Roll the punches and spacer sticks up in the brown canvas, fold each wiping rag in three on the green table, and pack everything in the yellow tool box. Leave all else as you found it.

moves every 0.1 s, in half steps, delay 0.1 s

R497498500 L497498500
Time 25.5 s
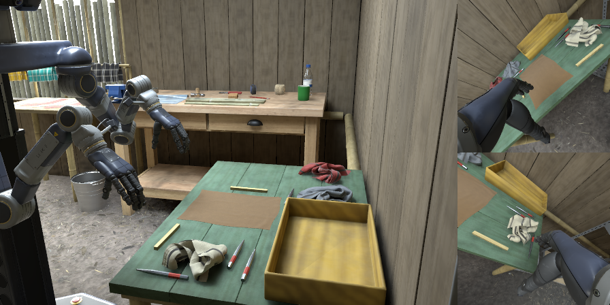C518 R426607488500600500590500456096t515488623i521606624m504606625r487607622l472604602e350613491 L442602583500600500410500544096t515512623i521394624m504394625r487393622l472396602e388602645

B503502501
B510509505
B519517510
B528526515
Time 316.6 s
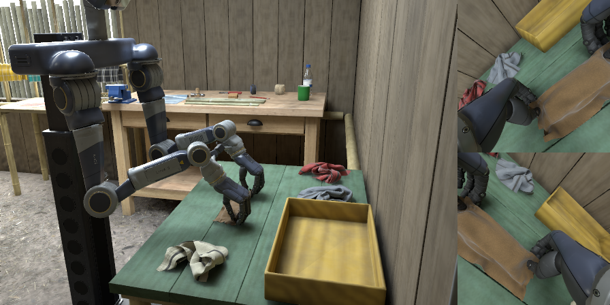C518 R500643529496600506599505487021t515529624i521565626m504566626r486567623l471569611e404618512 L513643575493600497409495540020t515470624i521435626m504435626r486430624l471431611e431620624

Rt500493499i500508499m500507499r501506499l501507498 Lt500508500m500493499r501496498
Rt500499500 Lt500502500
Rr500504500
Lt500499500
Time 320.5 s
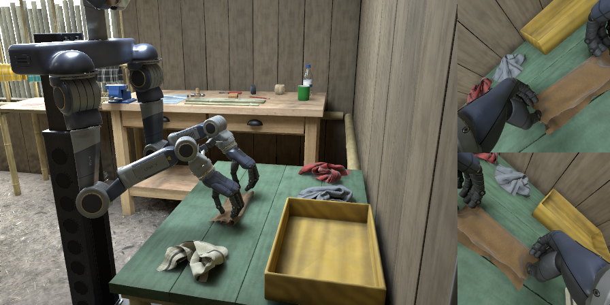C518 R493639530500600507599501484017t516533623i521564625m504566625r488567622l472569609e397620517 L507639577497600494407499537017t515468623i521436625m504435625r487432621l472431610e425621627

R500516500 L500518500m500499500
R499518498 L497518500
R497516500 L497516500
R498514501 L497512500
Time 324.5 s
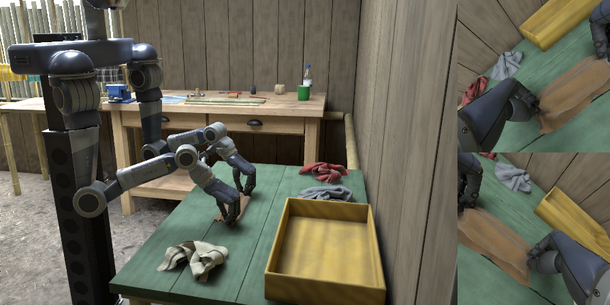C518 R494644530502600507599500483000t516541625i524552626m504550626r488547622l472549609e395620519 L508644576498600493407500536000t515459625i522447626m505450625r487453622l472451610e423621628

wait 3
R500502500 L498504501
R500500500 L500500503
R500494500 L501496502
R502488499 L501490502
R503484500 L500484500
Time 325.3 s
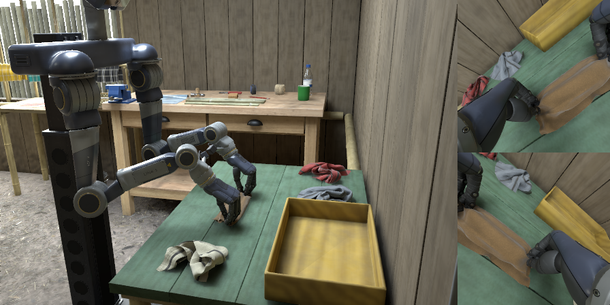C518 R494643530501600507599500483000t516541625i524552626m504550626r488547622l472549609e396620518 L508643576497600493407500536000t515459625i522447627m505450625r487453622l472451610e424621627

R501484502 L502482499
R501484502 L502482499
R502482499 L503482500
R502482499 L503484500
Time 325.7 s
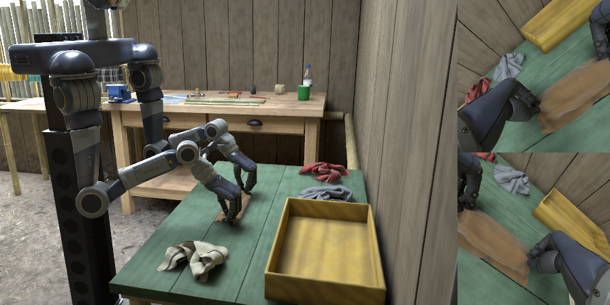C518 R495640530501600507599500483000t516542625i524552626m504550626r488547622l472549609e398620516 L509640576497600493407500536000t515459625i522447627m505450625r487453622l472451610e426621627

R502486499 L503486500
R503488500 L502488499
L500492500
R498496501
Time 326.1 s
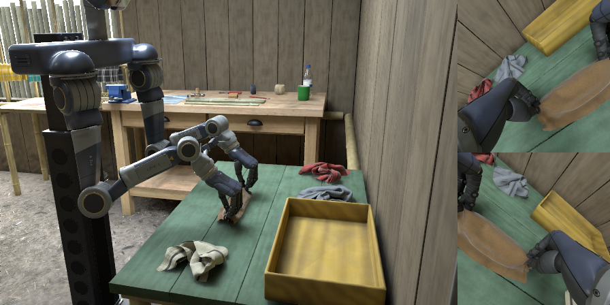C518 R496637529501600507599500483000t516542625i524552626m504550626r488547622l472549609e400619515 L509637576497600493407500536000t515459625i522447627m505450625r487453622l472451610e427620626

L498498501
hold
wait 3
R497498500 L498496501
R497492500 L498492501
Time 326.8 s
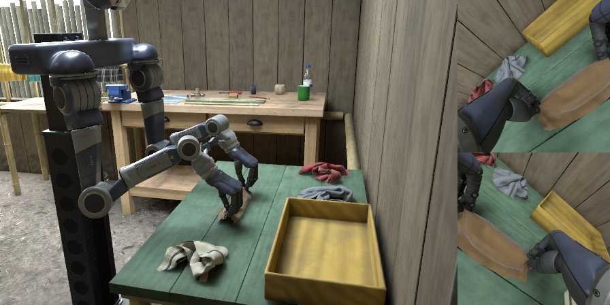C518 R495637529501600507599500483000t516542625i524552626m504550626r488547622l472549609e400619515 L509637576497600493407500536000t515459625i522447627m505450625r487453622l472451610e427620626

R498486501 L497486500
R500484500 L497484500
R500482500 L500482500
R498480501 L500480500
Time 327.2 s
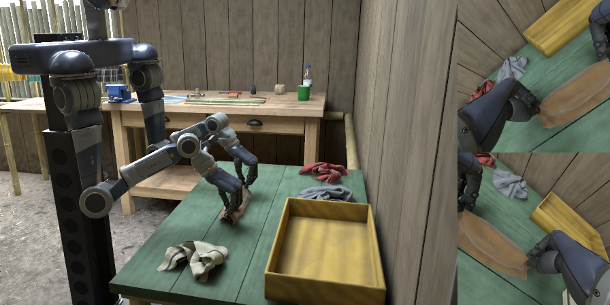C518 R495635529501600507599500483000t516542625i524552626m504550626r488547622l472549609e401619514 L509635576497600493407500536000t515459625i522447627m505450625r487453622l472451610e428620625

R497478500 L498478501
R497480500 L496478501
R496480501 L494480502
R491480502 L490480504
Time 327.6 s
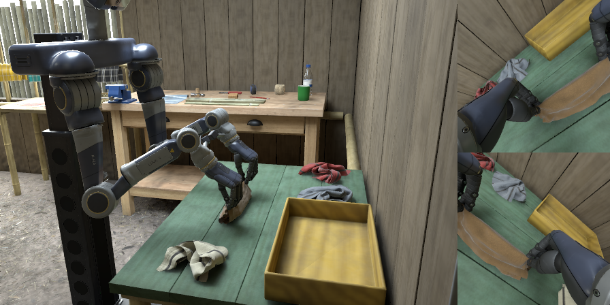C518 R495631529501600507599500483000t516542625i524552626m504550626r488547622l472549609e403618513 L509631576497600493407500536000t515459625i522447627m505450625r487453622l472451610e430620625

R484482503 L486480505
R478484506 L478482506
R475484508 L474484507
R473486508 L471488509
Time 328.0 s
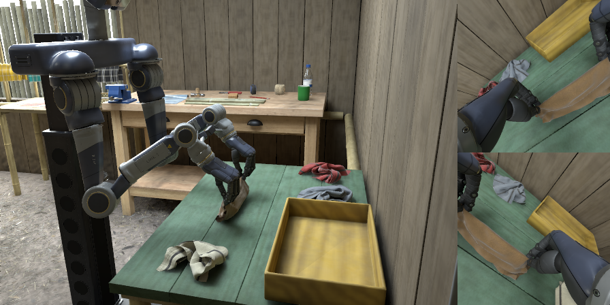C518 R492627530501600507599500483000t516542625i524552626m504550626r488547622l472549609e402619513 L506626577497600493407500536000t515459625i522447627m505450625r487453622l472451610e429620625

R470492508 L468490509
R465496509 L465494509
R464498510 L464498510
R462498512 L462500512
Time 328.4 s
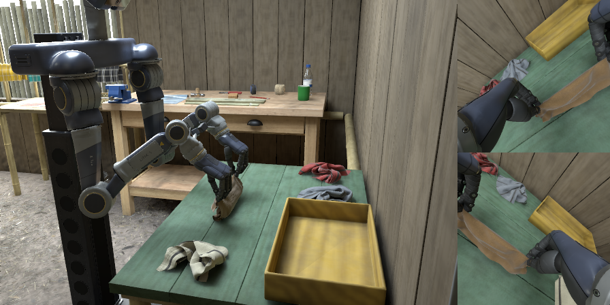C518 R487625532501600507599500483000t516542625i524552626m504550626r488547622l472549609e399620516 L500625578497600493407500536000t515459625i522447627m505450625r487453622l472451610e426621627

R461500510 L462498512
R461500510 L462498512
R462500512 L461500510
R464500510 L461500510
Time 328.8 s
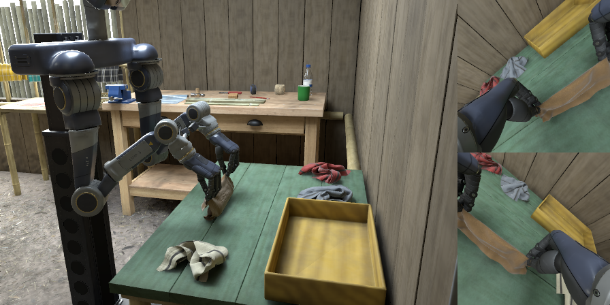C518 R478625534501600507599500483000t516542625i524552626m504550626r488547622l472549609e389621525 L491625581497600493407500536000t515459625i522447627m505450625r487453622l472451610e417621631

R463500509 L463498509
R467500508 L468498509
R473500508 L473500508
R483500504 L481500506
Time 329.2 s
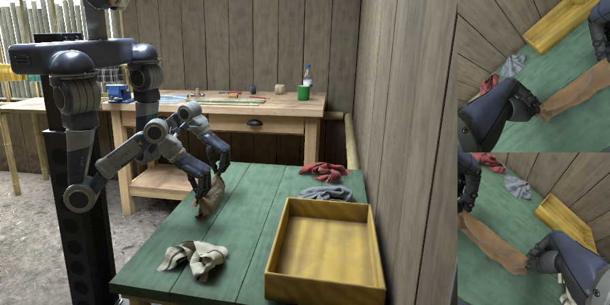C518 R471625536501600507599500483000t516542625i524552626m504550626r488547622l472549609e383620530 L485625583497600493407500536000t515459625i522447627m505450625r487453622l472451610e412620633

R491500502
L497498500
hold
R497498500
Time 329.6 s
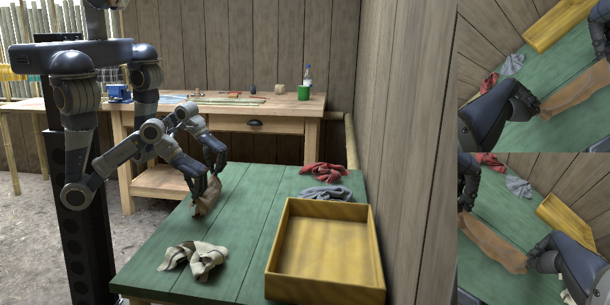C518 R469626537501600507599500483000t516542625i524552626m504550626r488547622l472549609e380620532 L482626583497600493407500536000t515459625i522447627m505450625r487453622l472451610e410620635

hold
hold
hold
L498498501
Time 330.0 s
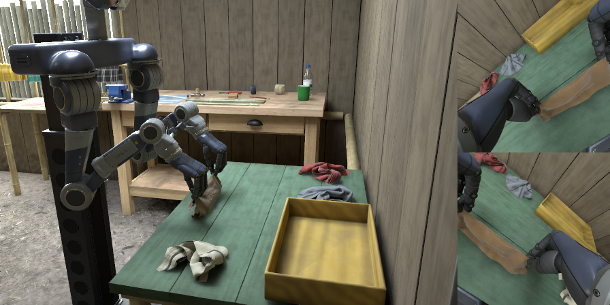C518 R469625537501600507599500483000t516542625i524552626m504550626r488547622l472549609e380620533 L482626583497600493407500536000t515459625i522447627m505450625r487453622l472451610e409620635

hold
hold
R498500501
R500502500 L498502501
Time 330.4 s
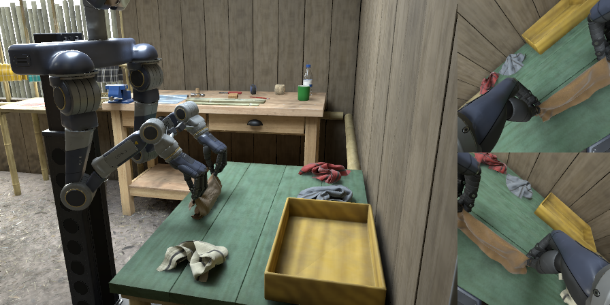C518 R469625537501600507599500483000t516542625i524552626m504550626r488547622l472549609e380620533 L482626583497600493407500536000t515459625i522447627m505450625r487453622l472451610e409620635

R500508500 L500508500
R502514499 L503514500
R503518497 L504516499
R506520498 L506518498
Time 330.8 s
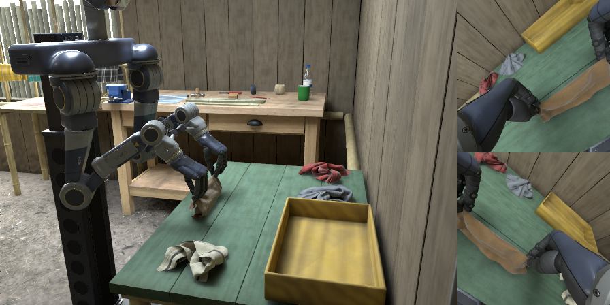C518 R470628537501600507599500483000t516542625i524552626m504550626r488547622l472549609e379620534 L483628583497600493407500536000t515459625i522447627m505450625r487453622l472451610e408620635

R510518496 L510518496
R513516497 L513518497
R516514497 L516516497
R517514496 L517514496
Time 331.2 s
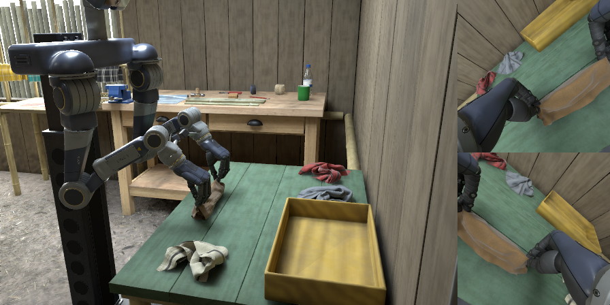C518 R472632536501600507599500484000t516542625i524552626m504550626r488547622l472549609e379620534 L486632583497600493407500536000t515459625i522447627m505450625r487453622l472451610e408620635

R516514494 L516512494
R516514494 L516512494
R517514496 L517512496
R516512497 L516514497
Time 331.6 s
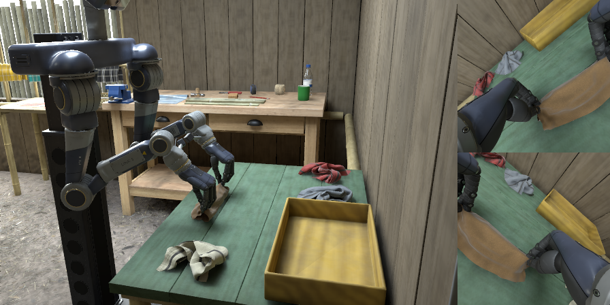C518 R476635535501600507599500483000t516542625i524552626m504550626r488547622l472549609e381620532 L489635581497600493407500537000t515459625i522447627m505450625r487453622l472451610e410620634

R513510497 L513512497
R511508498 L510508496
R506506498 L506506498
R502502499 L503502500
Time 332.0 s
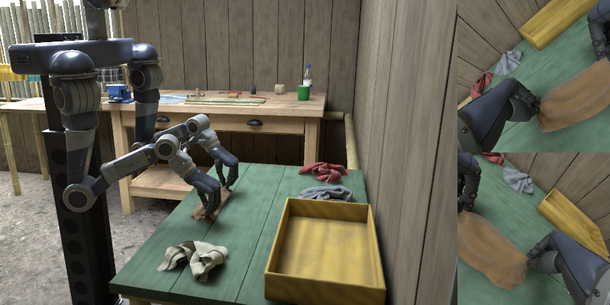C518 R479637534501600507599500483000t516542625i524552626m504550626r488547622l472549609e383621530 L492637580497600493407500537000t515459625i522447627m505450625r487453622l472451610e412620633

hold
hold
hold
hold
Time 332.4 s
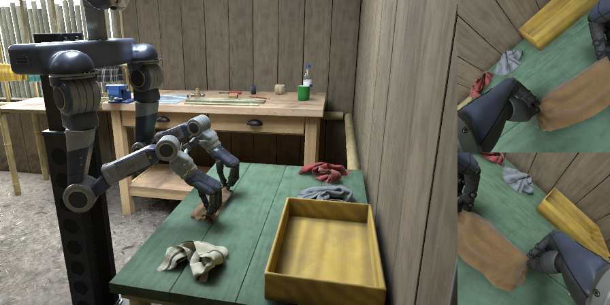C518 R480638534501600507599500483000t516542625i524552626m504550626r488547622l472549609e383621530 L493638580497600493407500536000t515459625i522447627m505450625r487453622l472451610e412621633

R498500501
hold
hold
R496498501 L496500501
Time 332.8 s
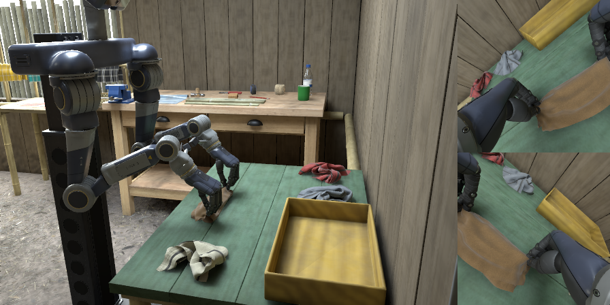C518 R480638534501600507599500483000t516542625i524552626m504550626r488547622l472549609e383621530 L493638580497600493407500536000t515459625i522447627m505450625r487453622l472451610e412621633

R491498502 L491500502
R486498502 L487498503
R481500503 L483498504
R480502504 L480502504
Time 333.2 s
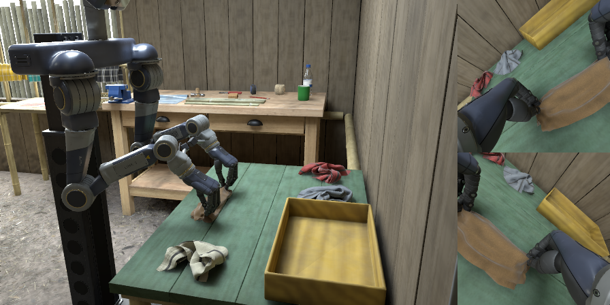C518 R477638534501600507599500484000t516542625i524552626m504550626r488547622l472549609e380620533 L491638581497600493407500536000t515459625i522447627m505450625r487453622l472451610e410620634

R483504504e481494527 L481504503
R483506504e481494527 L483506504
R483508504e480494523 L483510504
R486510505e480494520 L484510503
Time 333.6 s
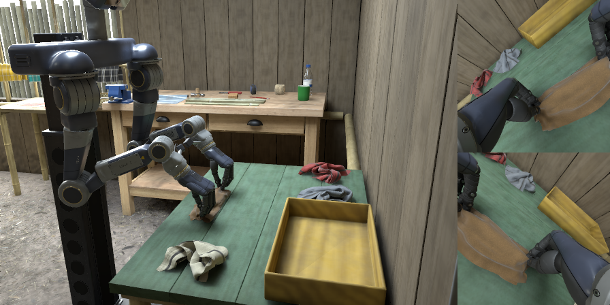C518 R474639535501600507599500483000t516542625i524552626m504550626r488547622l472549609e377619537 L488639582497600493407500536000t515459625i522447627m505450625r487453622l472451610e407620636

R487508503 L487508503
R489506502 L490506504
hold
R496500501 L496500501
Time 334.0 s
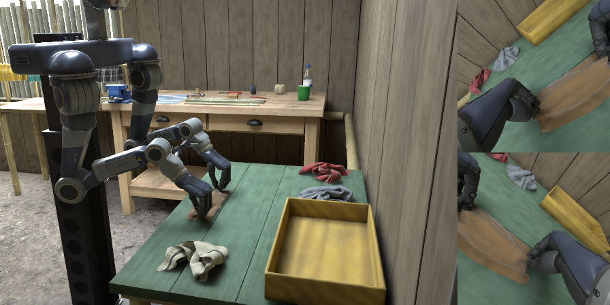C518 R472641536501600507599500483000t516542625i524552626m504550626r488547622l472549609e373618541 L485641583497600493407500536000t515459625i522447627m505450625r487453622l472451610e403619637

hold
hold
hold
hold
